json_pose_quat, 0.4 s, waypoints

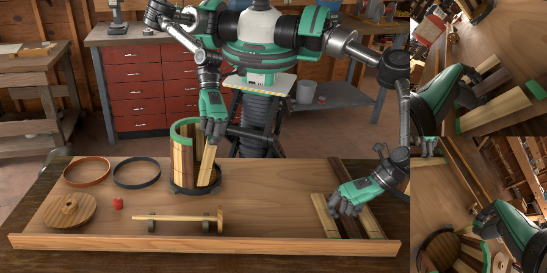R 569 50 981, 5 -17 -98, 71 70 -9, 10, tips 15 35 125, 20 60 127, 4 59 127, -10 40 67, -21 39 59. L 495 435 790, 1 -1 -100, -42 91 -1, 40, tips 15 -19 125, 24 -74 126, 6 -74 125, -10 -40 66, -21 -39 59. Base. Camera 1251 368 1440, -76 -38 -52, -45 90 -1
{"right": {"position": [0.569, 0.050, 0.981], "rotation": [0.057, 0.383, 0.919, -0.071], "gripper": 0.010, "thumb": [0.015, 0.035, 0.125], "index": [0.020, 0.060, 0.127], "middle": [0.004, 0.059, 0.127], "ring": [-0.010, 0.040, 0.067], "little": [-0.021, 0.039, 0.059]}, "left": {"position": [0.495, 0.435, 0.790], "rotation": [0.003, -0.217, 0.976, -0.004], "gripper": 0.040, "thumb": [0.015, -0.019, 0.125], "index": [0.024, -0.074, 0.126], "middle": [0.006, -0.074, 0.125], "ring": [-0.010, -0.040, 0.066], "little": [-0.021, -0.039, 0.059]}, "base": [0.000, 0.000, 0.000]}

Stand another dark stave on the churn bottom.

{"right": {"position": [0.576, 0.049, 0.973], "rotation": [0.055, 0.405, 0.910, -0.068], "gripper": 0.000, "thumb": [0.015, 0.044, 0.122], "index": [0.020, 0.054, 0.126], "middle": [0.005, 0.054, 0.125], "ring": [-0.010, 0.040, 0.066]}, "left": {"position": [0.494, 0.434, 0.788], "rotation": [0.001, -0.218, 0.976, -0.002], "little": [-0.022, -0.040, 0.059]}}
